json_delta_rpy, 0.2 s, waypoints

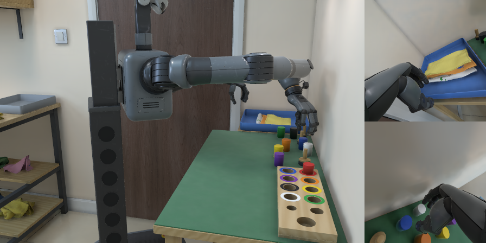R 620 -236 853, 0 -1 -100, 7 -100 1, 45, tips 17 16 124, 26 78 125, 6 78 125, -13 40 66. L 571 244 876, 17 0 -99, -99 4 -17, 37, tips 17 -20 124, 26 -73 125, 6 -73 125, -15 -73 121. Base. Camera -157 -1297 1220, 26 93 -26, 96 -27 -1

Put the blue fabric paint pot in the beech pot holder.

{"right": {"position": {"x": 10.0, "y": 16.6, "z": -1.2}, "rotation": {"roll": 0.1, "pitch": -0.2, "yaw": 0.1}, "grip": 0.48, "thumb": {"thumb_x": -0.1, "thumb_y": 0.2, "thumb_z": 0.0}, "index": {"index_x": 0.2, "index_y": 0.0, "index_z": 0.0}, "middle": {"middle_x": 0.0, "middle_y": 0.1, "middle_z": 0.0}, "ring": {"ring_x": -0.2, "ring_y": 0.4, "ring_z": -0.7}}, "left": {"position": {"x": -0.1, "y": -0.5, "z": 0.3}, "rotation": {"roll": 0.1, "pitch": 0.0, "yaw": -0.5}, "thumb": {"thumb_x": 0.1, "thumb_y": 0.2, "thumb_z": 0.0}, "index": {"index_x": 0.3, "index_y": 0.0, "index_z": 0.0}, "middle": {"middle_x": 0.0, "middle_y": -0.1, "middle_z": 0.0}, "ring": {"ring_x": -0.4, "ring_y": 0.0, "ring_z": 0.0}}, "base": {"forward": 0.1, "left": 0.0, "turn_left": 0.0}}
